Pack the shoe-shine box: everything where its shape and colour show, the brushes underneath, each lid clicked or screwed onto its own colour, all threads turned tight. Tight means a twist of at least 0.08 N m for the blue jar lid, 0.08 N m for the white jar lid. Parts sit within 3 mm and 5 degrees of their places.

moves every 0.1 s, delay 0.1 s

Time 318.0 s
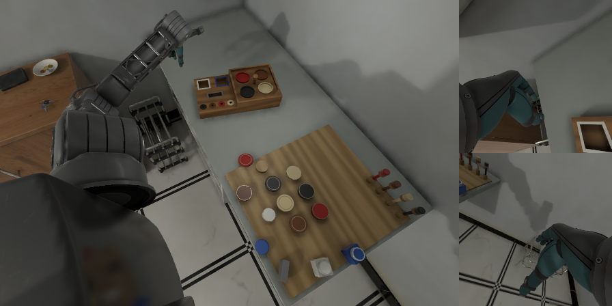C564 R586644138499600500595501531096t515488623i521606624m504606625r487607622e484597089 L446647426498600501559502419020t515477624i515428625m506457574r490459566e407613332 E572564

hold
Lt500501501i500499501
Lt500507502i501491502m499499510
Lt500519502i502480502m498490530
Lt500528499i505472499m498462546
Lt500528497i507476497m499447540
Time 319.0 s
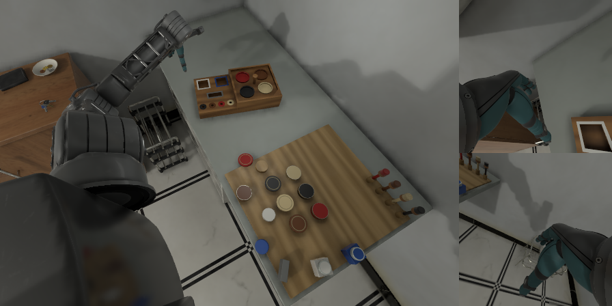C564 R586644138499600500595501531096t515488623i521606624m504606625r487607622e484597089 L446647426498600501559502419096t515512623i523394624m506399626r490459566e407613332 E572564

L505500497500505500500t500490501i500510501m500513500
L511501494499510500500t500488501i500512501m500513500
L517501491499514499500t500492501i500512500m500511500
L520501490499517499500t500495500i500504500
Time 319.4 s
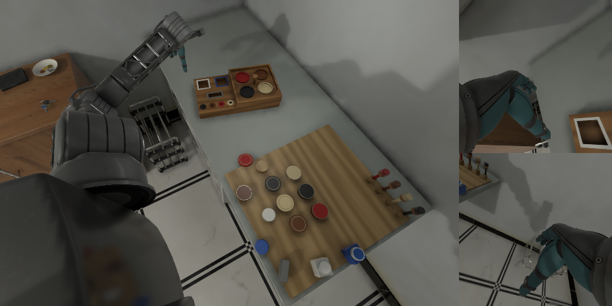C564 R586644138499600500595501531096t515488623i521606624m504606625r487607622e484597089 L448648425498600501553502415086t515504624i523403626m506405625r490459566e406613331 E572564

L521501489499519499500t500496500m500503500
L522501489499519499500t501489501i500503501m500506500r500500499
L522501489499519499500t500496500i500502500m500502500r500500501e493497496
L522501489499519499500t500501500i500501500m501498501
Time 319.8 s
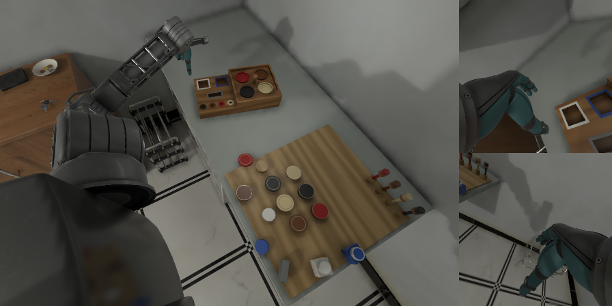C564 R586644138499600500595501531096t515488623i521606624m504606625r487607622e484597089 L457648420499600500529500404074t515498624i523408626m506410625r490459565e404613329 E572564

L522501489499519499500
L522501488499519499500m500498500
L522501487499519499500t500501500
L522501486499519499500
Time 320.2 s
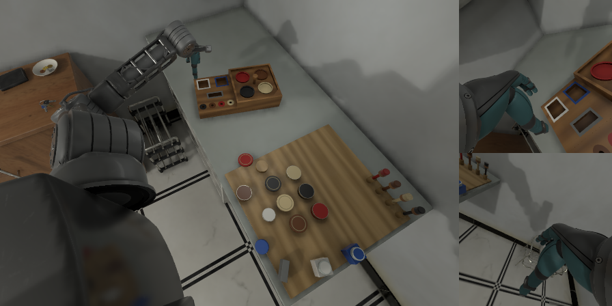C564 R586644138499600500595501531096t515488623i521606624m504606625r487607622e484597089 L467648415500600499501499400075t515498624i523409626m507408626r490459566e402612328 E572564

L522501485499519498500
L523501484499520498500e496495500
L522501483498520499500
L522501482499519499500
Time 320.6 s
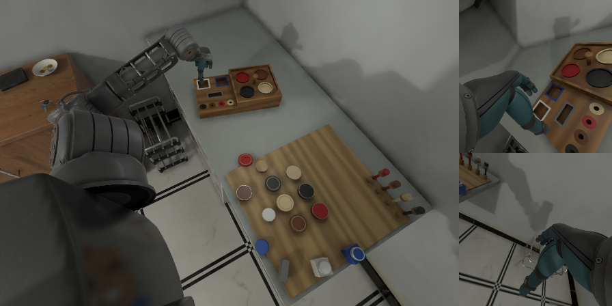C564 R586644138499600500595501531096t515488623i521606624m504606625r487607622e484597089 L478649408501600497468497405075t515498624i523409626m506408625r490459566e400610327 E572564

L523501481499519498500
L523502479499519498500
L522502477499519498500
L522502475498519498500
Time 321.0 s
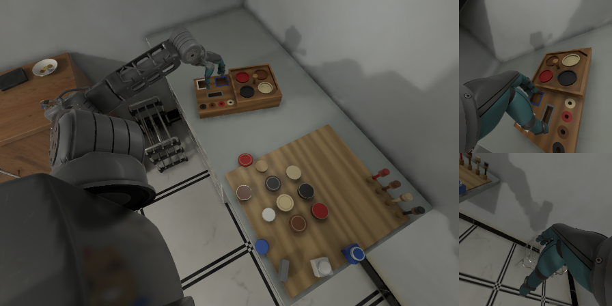C564 R586644138499600500595501531096t515488623i521606624m504606625r487607622e484597089 L486650401501600495446497416075t515498624i523409626m506408625r490459566e400610328 E572564

L523502473498519497500
L523501471499519497500e499495503
L523502466499519497500
L523502462498519497500
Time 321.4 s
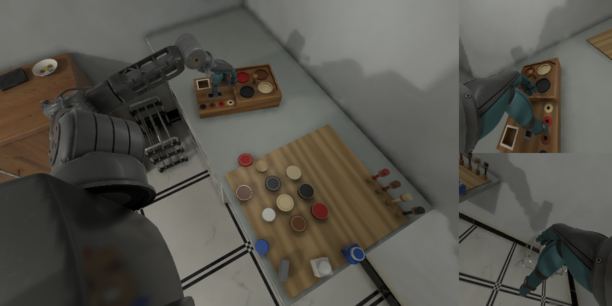C564 R586644138499600500595501531096t515488623i521606624m504606625r487607622e484597089 L496650389503600493424498435075t515498624i523409626m506408625r490459566e400609328 E572564

L524502457498518497500
L523502453499517497500
L520503449498516497500
L517504447498513497500e498500497
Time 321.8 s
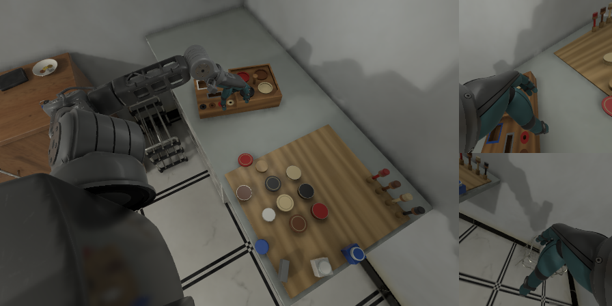C564 R586644138499600500595501531096t515488623i521606624m504606625r487607622e484597089 L506651371505599490409500458075t515498624i523409626m506408625r490459566e400609329 E572564

L514504447498509497500
L511506447498507498500
L509515449498505498500
L507524454498504498500
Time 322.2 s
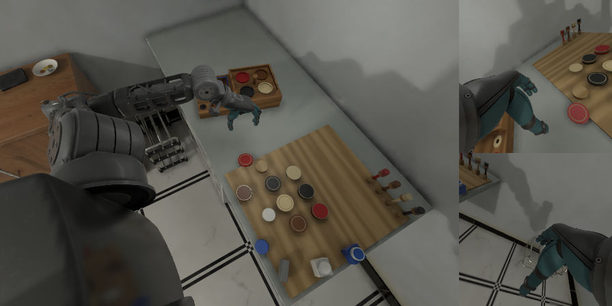C564 R586644138499600500595501531096t515488623i521606624m504606625r487607622e484597089 L513653348507599487404503472075t515498624i523409626m506408625r490459566e398610326 E572564

L505534465498503498500
L504540477499502499500
L502537488
L500528495
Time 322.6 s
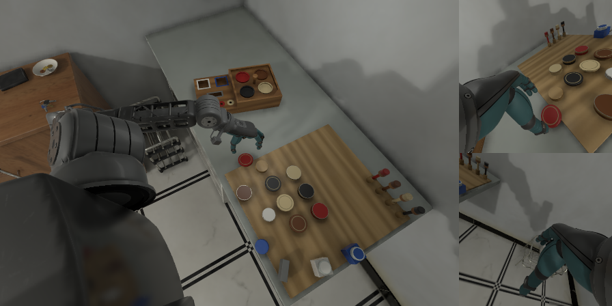C564 R586644138499600500595501531096t515488623i521606624m504606625r487607622e484597089 L515667332508598485403504476075t515498624i523409626m506408625r490459566e399615321 E572564

L500515500
L500505501
hold
hold
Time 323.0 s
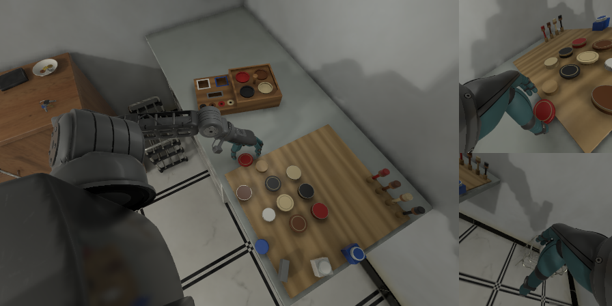C564 R586644138499600500595501531096t515488623i521606624m504606625r487607622e484597089 L515675331508598485403504477075t515498624i523409626m506408625r490459566e399617319 E572564

L499506498499500500500t500497500i500502500m500503500
L498512497t500495500i500501500r500500499
L499513497499500500500t500497500i500502500
L500511498t500494500i500503500m500503500
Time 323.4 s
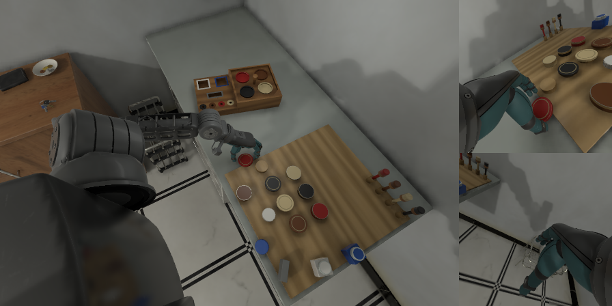C564 R586644138499600500595501531096t515488623i521606624m504606625r487607622e484597089 L515678330508598483403504477069t515495624i523410626m506411625r490459566e399618318 E572564

L501506499t500501500i501501500m501500500
L500502500t500501500
Lm500499500r500500501
hold
hold
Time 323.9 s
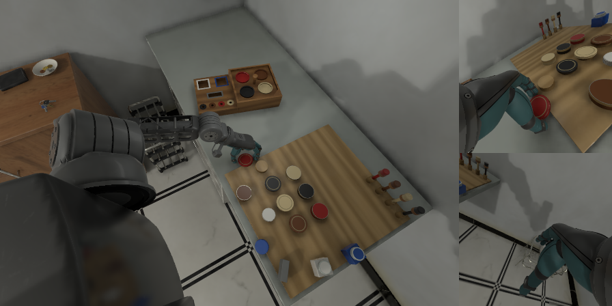C564 R586644138499600500595501531096t515488623i521606624m504606625r487607622e484597089 L515680330508598483403504477069t515495624i524411626m507411625r490460566e400618318 E572564

L501501500
L501503500
L500504499
L500503499
L500500500
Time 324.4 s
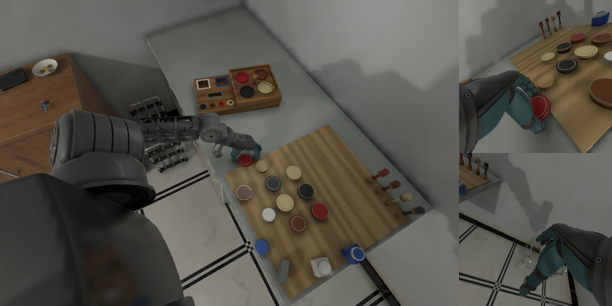C564 R586644138499600500595501531096t515488623i521606624m504606625r487607622e484597089 L515681330508598483403504477069t515495624i524411626m506411625r490459566e400618318 E572564

Li499500500
hold
hold
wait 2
Lt500498500i500501500m500502500
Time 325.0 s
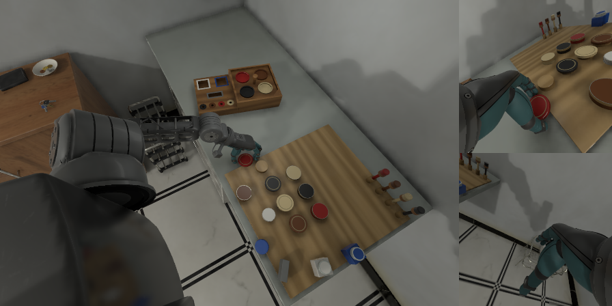C564 R586644138499600500595501531096t515488623i521606624m504606625r487607622e484597089 L515681330508598483403504477069t515495624i523411626m506411625r490459566e400618318 E572564

L499500500t500489500i500511500m500512500
Lt500489500
Lt500489500i500511500m500512500
Lt500501500i500504500m500501500
L500501499t501491499m500504499r500500498
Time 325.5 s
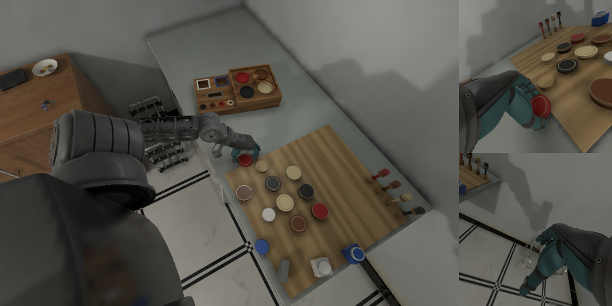C564 R586644138499600500595501531096t515488623i521606624m504606625r487607622e484597089 L515681330508598483403504477054t515488625i524419626m506420626r490459566e400618318 E572564

Lt501481498i499506499m500507498r500500497
Lt502475496i499509499m500510497
Lm500510497r500500497
Lt502476495i499512498m500513497r500500497
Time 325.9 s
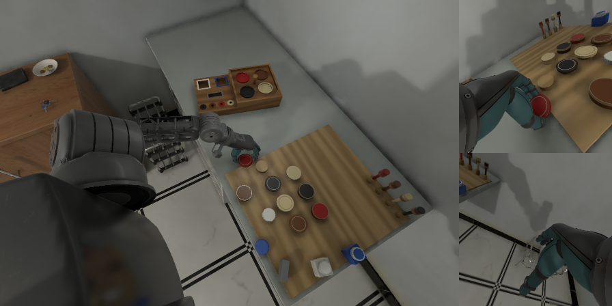C564 R586644138499600500595501531096t515488623i521606624m504606625r487607622e484597089 L515680330508598483403504477051t515487624i523420626m506421625r490459564e400618318 E572564

hold
Lt502477496r500500497
L500501499t502476496
L500500499
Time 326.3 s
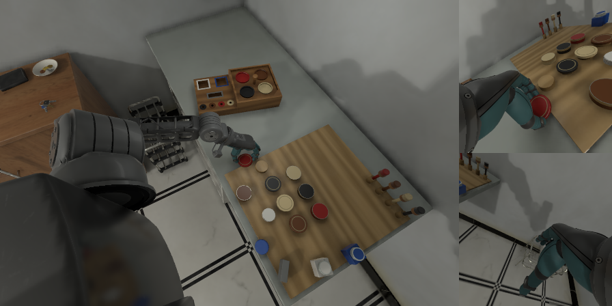C564 R586644138499600500595501531096t515488623i521606624m504606625r487607622e484597089 L515680330508598483403504477050t515487624i524421625m506422625r490459560e400618318 E572564

L500500499r500499497
L500500499
L499501499t502478495i499512498m500513497
Lr500499499
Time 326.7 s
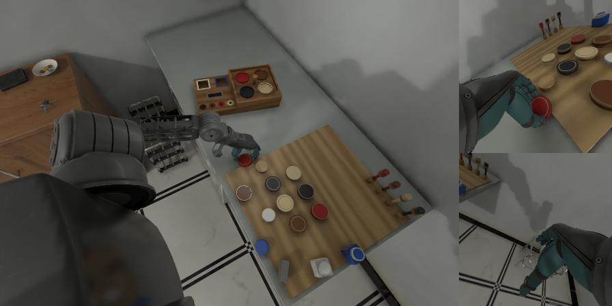C564 R586644138499600500595501531096t515488623i521606624m504606625r487607622e484597088 L515680330508598483403504477044t515482624i523423625m506424625r490458557e400618318 E572564

L499500499
hold
hold
hold
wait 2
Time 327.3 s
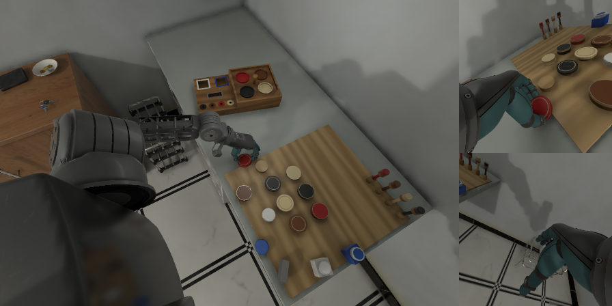C564 R586644138499600500595501531096t515488623i521606624m504606625r487607622e484597089 L515679330508598483403504477043t515483624i524424625m506425625r490458556e400618318 E572564

L501487500
L504472500500501500500
L515462500501505500500
L527462499502508501500
